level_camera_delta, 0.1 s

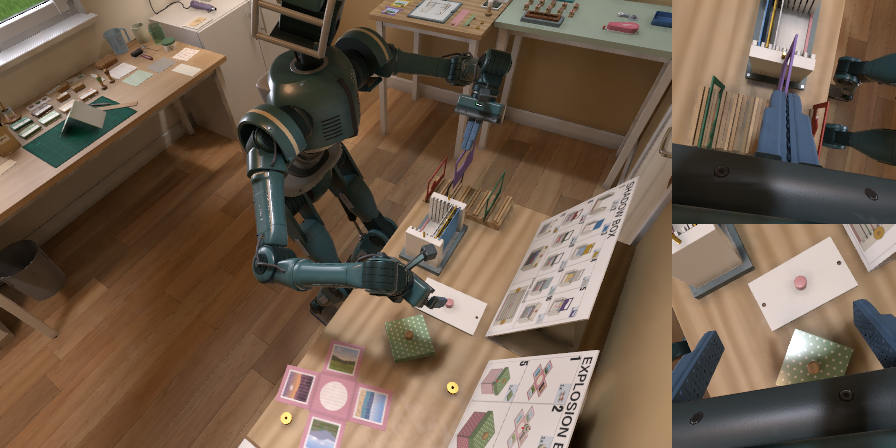R 96 818 480, 43 82 37, 65 0 -76, 110. L 264 757 860, -31 83 -46, -82 0 57, 1. Base. Camera 1011, -9 77 63, 99 12 0

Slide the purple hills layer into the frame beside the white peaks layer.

R500500500 L474494458501500500499 B500500500
